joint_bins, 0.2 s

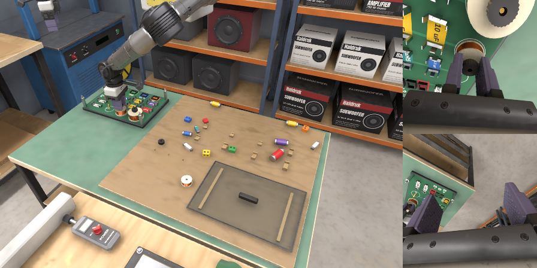R joints 88 73 -87 121 -90 91 -97, 420 -360 298, 0 1 -100, -57 -82 -1, 94. L joints 87 14 -128 97 82 -52 -162, 457 52 58, 0 0 -100, 92 38 0, 23. Torso joints 512. Base. Camera 1029 918 744, -60 -46 -66, -60 80 0

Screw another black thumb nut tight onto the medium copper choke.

128 128 128 128 128 128 128 255 128 128 128 128 128 128 123 1 128 128 128 128
